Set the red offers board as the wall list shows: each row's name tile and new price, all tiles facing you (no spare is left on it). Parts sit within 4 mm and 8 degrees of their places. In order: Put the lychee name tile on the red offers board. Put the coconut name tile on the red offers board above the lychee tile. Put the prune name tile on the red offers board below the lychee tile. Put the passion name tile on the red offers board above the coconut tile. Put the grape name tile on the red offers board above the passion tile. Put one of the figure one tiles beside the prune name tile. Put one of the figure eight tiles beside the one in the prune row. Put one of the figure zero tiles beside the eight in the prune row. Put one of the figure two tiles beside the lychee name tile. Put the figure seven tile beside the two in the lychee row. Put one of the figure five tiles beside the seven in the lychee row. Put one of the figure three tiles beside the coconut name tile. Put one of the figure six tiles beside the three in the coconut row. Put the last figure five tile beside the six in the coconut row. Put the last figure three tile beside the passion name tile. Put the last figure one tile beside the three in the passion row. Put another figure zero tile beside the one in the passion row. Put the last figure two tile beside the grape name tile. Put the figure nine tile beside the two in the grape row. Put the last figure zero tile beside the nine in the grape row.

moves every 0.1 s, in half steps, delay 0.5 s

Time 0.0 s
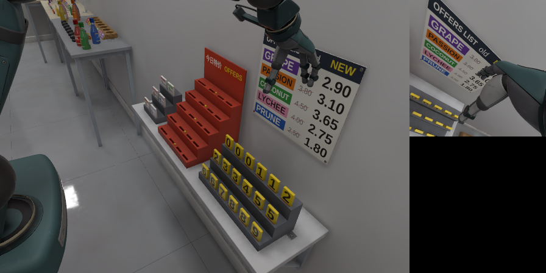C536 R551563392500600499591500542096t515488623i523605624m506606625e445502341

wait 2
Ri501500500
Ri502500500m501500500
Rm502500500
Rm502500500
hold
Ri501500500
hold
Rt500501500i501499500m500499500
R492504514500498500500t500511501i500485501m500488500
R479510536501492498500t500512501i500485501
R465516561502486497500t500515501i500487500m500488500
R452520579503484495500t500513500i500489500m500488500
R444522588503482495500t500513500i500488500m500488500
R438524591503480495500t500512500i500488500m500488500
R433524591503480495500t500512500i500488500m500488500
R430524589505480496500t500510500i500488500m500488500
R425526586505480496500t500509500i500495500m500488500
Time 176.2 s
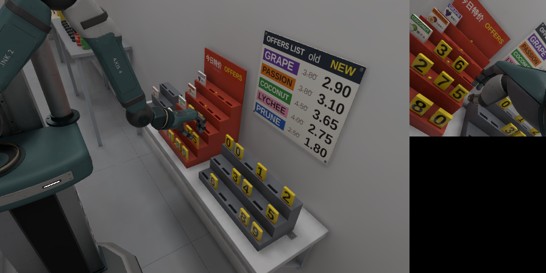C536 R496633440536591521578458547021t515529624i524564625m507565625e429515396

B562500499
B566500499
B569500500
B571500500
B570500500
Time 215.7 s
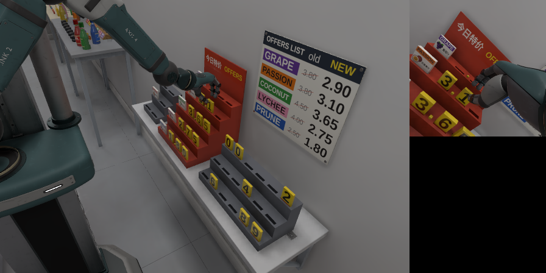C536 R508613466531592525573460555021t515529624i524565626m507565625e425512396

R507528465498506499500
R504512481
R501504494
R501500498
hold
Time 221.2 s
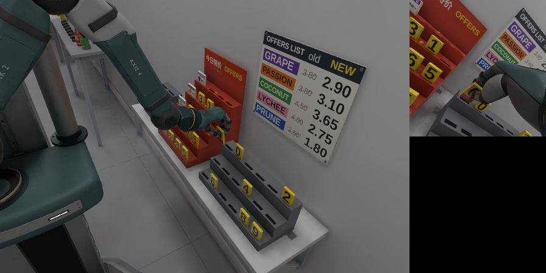C536 R515621427537589528578454543004t515536624i524555626m506555625e439512373

hold
hold
R500498500
B499500500
B491500500
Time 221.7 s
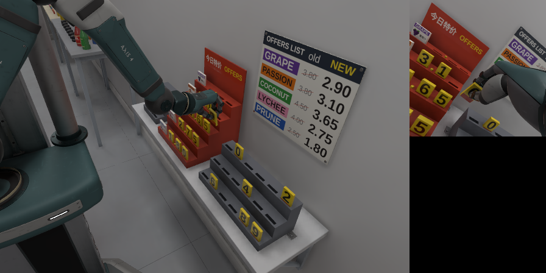C536 R510613439534587536576452543004t515536624i524555626m506556625e433509375

B478500500
B468500500
B470500500
B482500500
Rt502510497i498493497
hold
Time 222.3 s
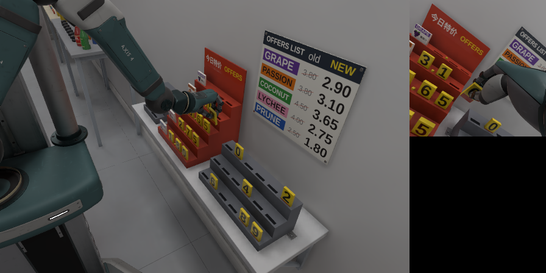C536 R510613440534587537577452543004t515536624i524555626m506556625e432509376

hold
hold
hold
Rt502511496i499495498
hold
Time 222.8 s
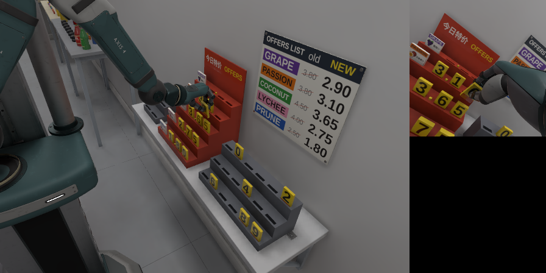C536 R504613450534587536576452543004t515536624i524555626m506555625e427509385

hold
R510486503
R522474510501500498500
R539474520500500496500
R551486527501500494500
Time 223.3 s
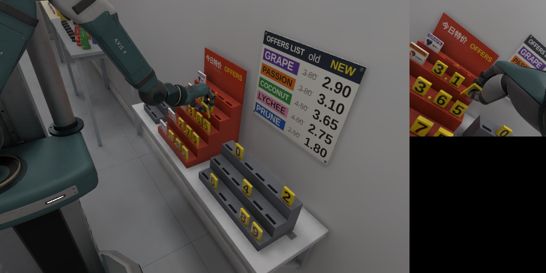C536 R504613450534587537576452543004t515535624i523554625m506555625e427509385

R542516522501500494500
R523540511
R508540502
R500526500501500498500
R497514498
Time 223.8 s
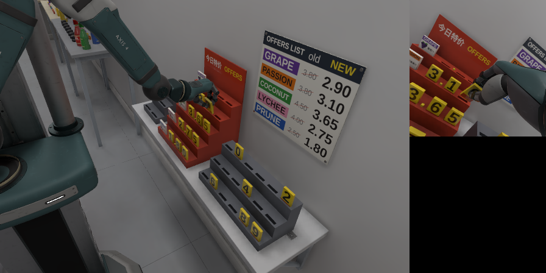C536 R508609452535586537576451543004t515535624i524554625m506555625e427509385

R495510497
R493506496
R491502495
R491500495
R493502496
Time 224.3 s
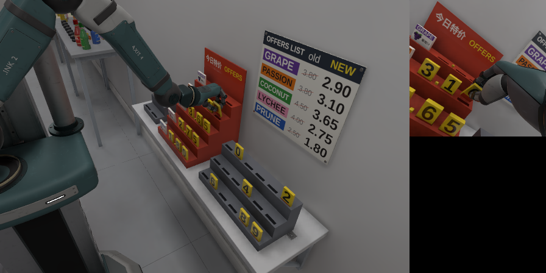C536 R515616456538585537574449542004t515535624i524554625m506555625e433516389

R499502497494500506500
R505500499490500513500
R510498499490502517500
R512498500489502519500
R511500504486500520500
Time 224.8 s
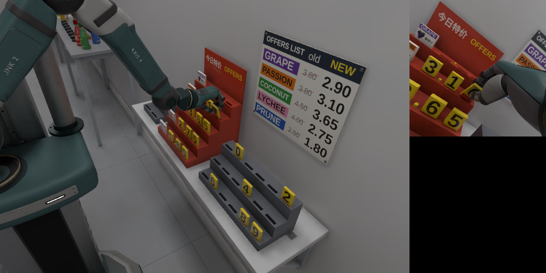C536 R513618455538585537574448542004t515535624i524554625m506555625e433516390

R512504507484498519500
R508508509486496508500
R506510510492492493500
R501512510498490483500
R498512508500492479500t500512497m500497499
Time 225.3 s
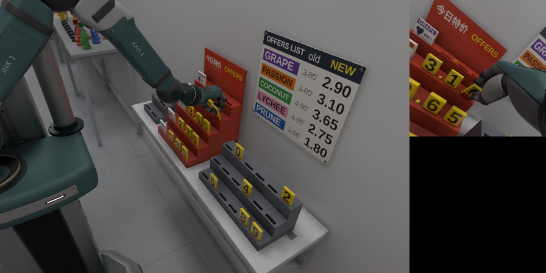C536 R514618454528591531580460545004t515535624i523554625m506555625e433514388

R500508504502494485500
hold
hold
Rt500508497i499494498
R499500502t500503499i500498499m500499499
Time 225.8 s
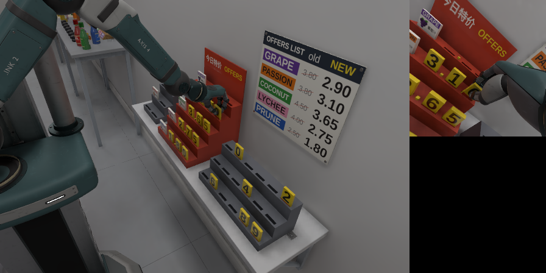C536 R516620456526594523578466552004t515536624i524555625m506554625e434516390

R497500501t500499500i500501500m500501500
R498498499t500497500i500503500m500503500
R498484499t500495500i500505500m500505500
R498468499t500492500i500509500m500509500
R498454496t500495500i500507500m500507500
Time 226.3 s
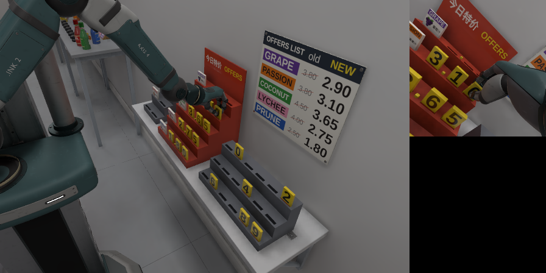C536 R516621457531592525574461554004t515536624i524556626m506555625e434517391

R495452488t500498500i500504500
R487474458501504498500
R480504426499508497500
R481530413499510497500
R489546420499510497500
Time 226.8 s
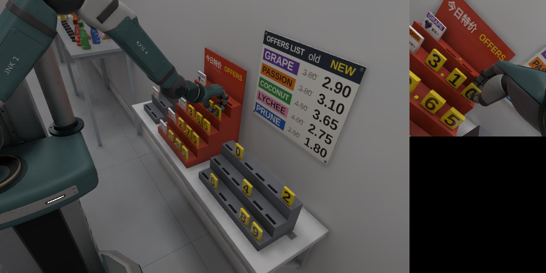C536 R516618457531592525574460554015t515531624i524561626m506560625e433515390

R498546439499508497500
R504536461499506497500
R503520479i500499500
R501506491500502500500
hold
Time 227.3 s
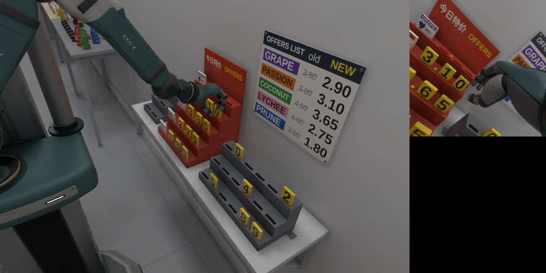C536 R512614444534591523576459550021t515529624i524565626m506565625e429510383

hold
hold
B503500500
B511500500
B523500500
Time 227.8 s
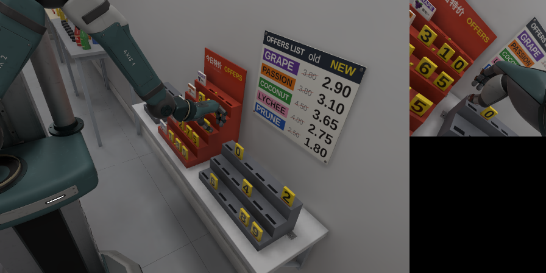C536 R513622434536591522578458547021t515529624i524564626m506565625e433512382

B535500500
B546500500
B554500500
B560500501
B565500501
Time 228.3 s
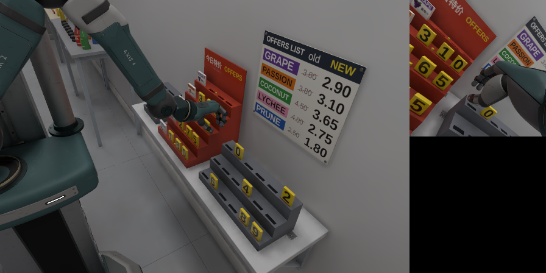C536 R513622433536591521578458547021t515529624i524564626m506565625e434512381

B568500500
B569500500
B567500500
B563500501
B557500500
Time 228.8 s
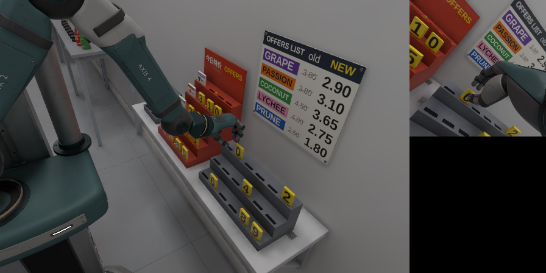C536 R526622412536591521578458547021t515529624i524564626m506565625e446512360

B549500500
B539500500
B529500501
B517500500
hold
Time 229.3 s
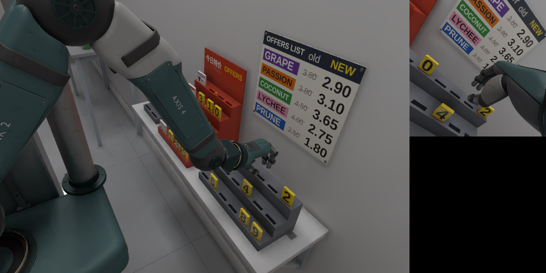C536 R544622382536591522578458547021t515529624i524564626m506565625e464512330

hold
hold
hold
hold
hold
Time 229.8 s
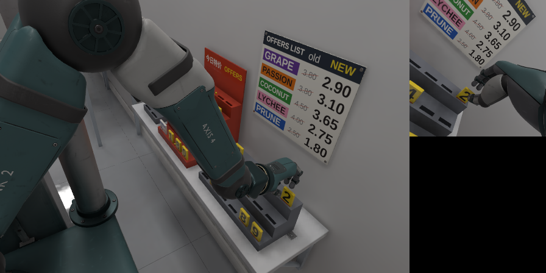C536 R554622366536591522578458547021t515529624i524564626m506565625e474512314

R514506508
R526514515
R526528515
R517536510
R507538504
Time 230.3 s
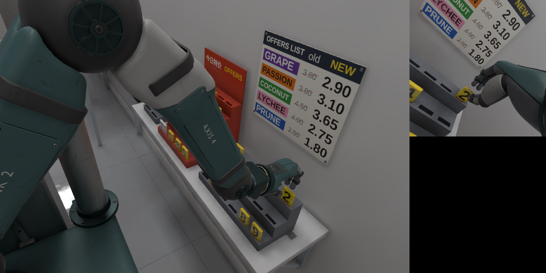C536 R554622366536591522578458547021t515529624i524564626m506565625e474512314

R502534501
R498522499
hold
hold
R500500500
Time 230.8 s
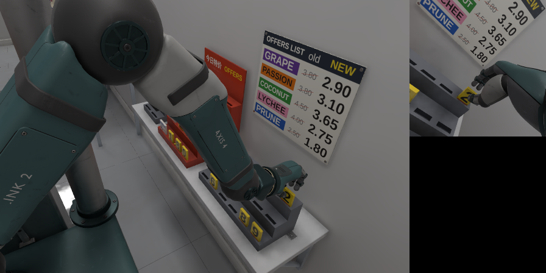C536 R559627369536591521578458547021t515529624i524564626m506565625e479517317

Rt500505500i500494500m500495500
hold
Rt500505500i500494500m500495500
Rt500505500i500493500m500495500
Rt500505500i500494500m500495500
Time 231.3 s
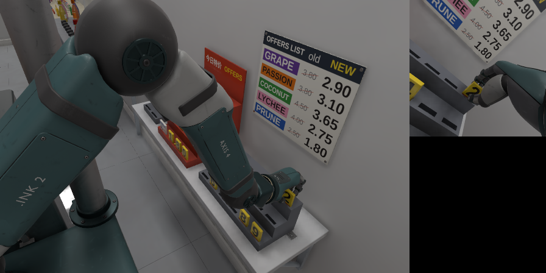C536 R559632369536591522578458547021t515529624i524564626m506565625e482520318

Rt500505500i499493499m500495500
Rt500500499i499498499m500495500
Rt500505498i499496498m500499499
Rt500510497i499495498m500498498
Rt501514496i499493498m500497497
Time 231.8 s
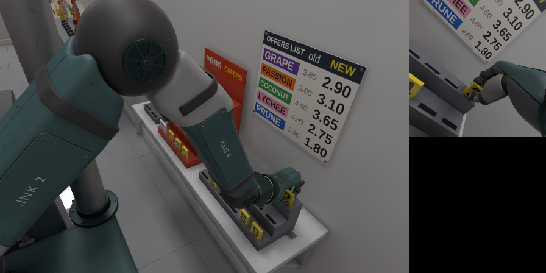C536 R559632369536591522578458547008t516535625i525557626m506558625e482520318

R500498500
R498488499
R497476498
R495468497
R490468494503500499500
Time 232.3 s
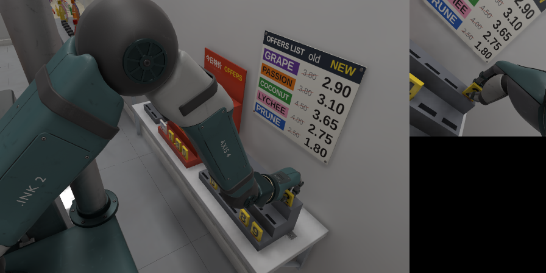C536 R559632369536591522578458547005t515535625i525554626m506555625e482520318

R473478487504502500500
R458482485507502500500
R455468511512500500500
R460454541513496501500
R467452557513494501500
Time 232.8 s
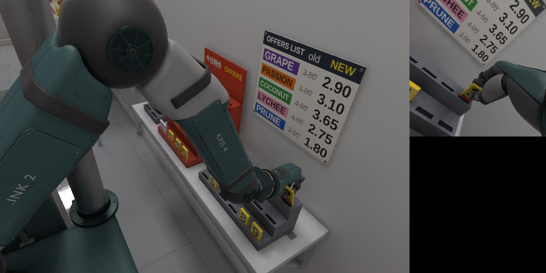C536 R558627368536591522578458546004t515536624i525553626m507556625e479517317

R472458556511494502500
R483472546509494501500
R492486534506496501500
R497498521504498500500
hold
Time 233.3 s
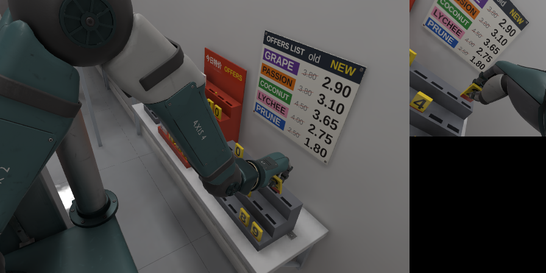C536 R548618372536588530577454543004t515536624i525553626m507556625e472511315

hold
Rt503512496i498494498
hold
B495500500
B487500500
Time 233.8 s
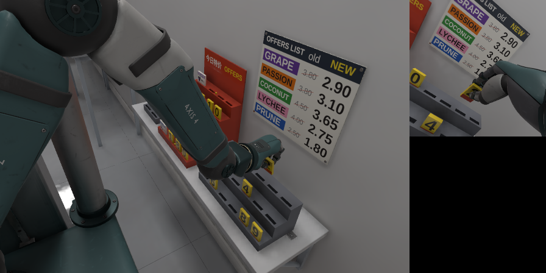C536 R545614381534587537576452543004t515536624i525553626m507556625e468509317

B476500500
B467500500
B458500500
B451500500
B444500500
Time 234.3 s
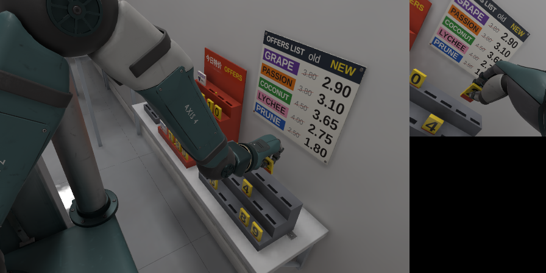C536 R545614382534586537576452543004t515536624i525554626m507556625e468509317

B438500500
B434500500
B431500500
B429500500
B428500500
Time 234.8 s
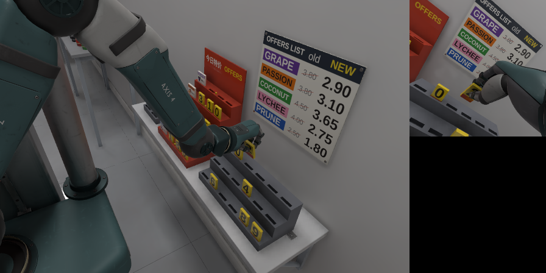C536 R534614400534586537576452543004t515536624i525554626m507556625e458509333

B429500500
B432500500
B436500500
B441500500
B448500500
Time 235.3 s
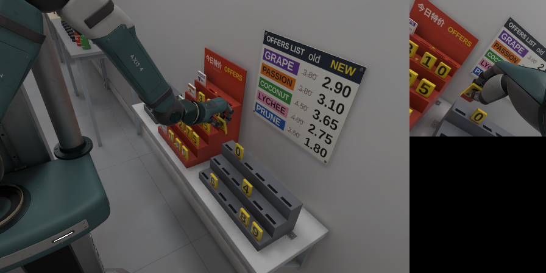C536 R515614430534586537576451543004t515536624i525554626m507556625e440509363

B455500500
B463500500
B472500500
B482500500
B491500500
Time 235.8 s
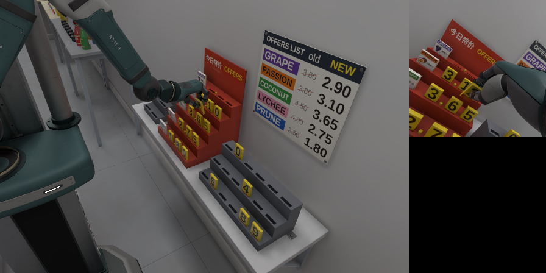C536 R498614459534586537576451543004t515536624i525554626m507556625e422509392

hold
hold
Rt504512497m499496499
hold
hold
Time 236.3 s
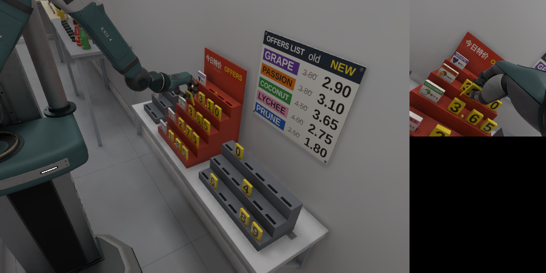C536 R490614473534586537576451543004t515536624i525554626m507556625e413509408

hold
R498490499
R501478503503500499500
R515456511
R534440522505502499500
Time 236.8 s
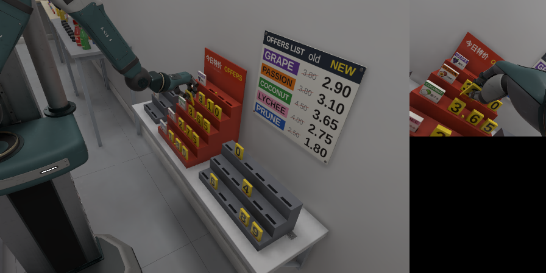C536 R490614473534586537576451543004t516536625i525554626m506555625e413509408

R554434534506502497500
R565442543506502497500
R571466546505502499500
R566492541505502499500
R547522527506502497500t502513496
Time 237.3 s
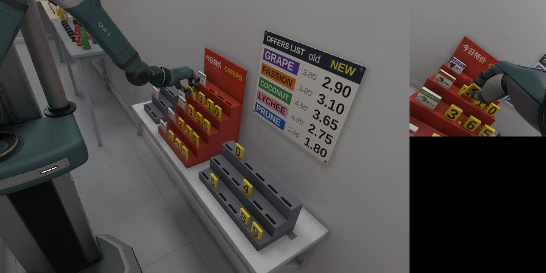C536 R492607474535586538576450542004t516536625i525554626m506555625e411508407

R522542510
R506540501
R500526500
R497514498
R493510496502500501500
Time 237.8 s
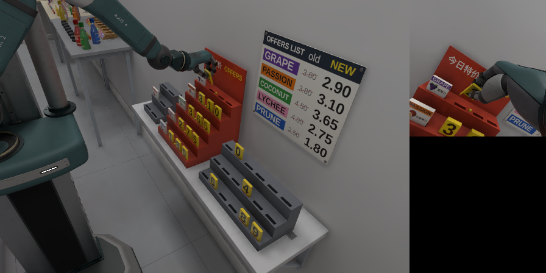C536 R508598485537583542576447538004t516536625i525554626m506555625e415511409

R493504496
R493502496
R491502495
R491504495
R499502497494500506500
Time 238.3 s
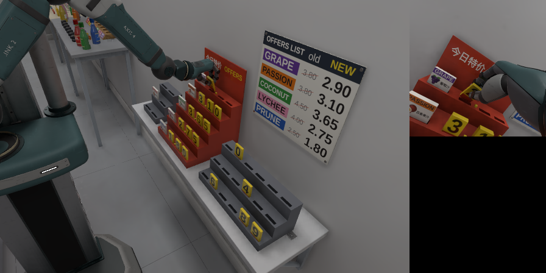C536 R509606486538582543576446537004t516536625i525554626m506555625e420516413

R505500499490500513500
R510496499490502517500
R510498499490502517500
R512500503488502521500
R512502507485500521500
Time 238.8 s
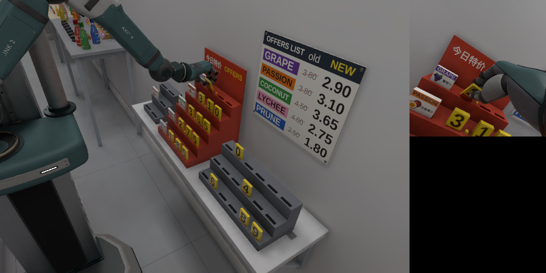C536 R508607485537582543576446536004t515536625i525554626m506555625e419516413

R508506509486496513500
R506510510489492498500
R504510509494490487500
R500512507498490480500
R499508506500494484500
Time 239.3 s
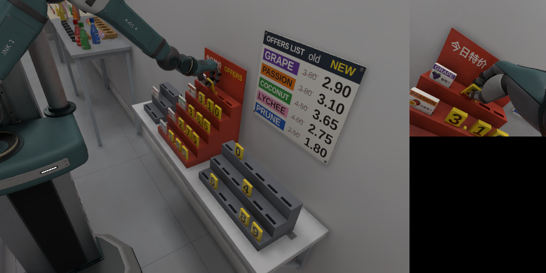C536 R510607485524591534584464540004t515536625i525554626m506555625e419515412

hold
hold
hold
R500502500t501506498i499496498m500499499
Rt500499500i500499500m500499500
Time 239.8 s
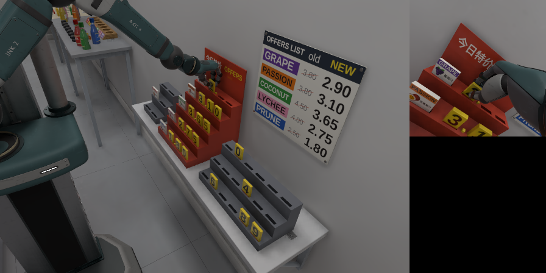C536 R511609487527592529579461548004t516536625i525555626m506555625e421517414

R500502500t500498500i500502500m500502500
R498500499t500496500i500504500m500504500
R498486499t500492500i500511500m500510500
R497468501t499492499i499511499m500508500
R494456499t499497499i499506499
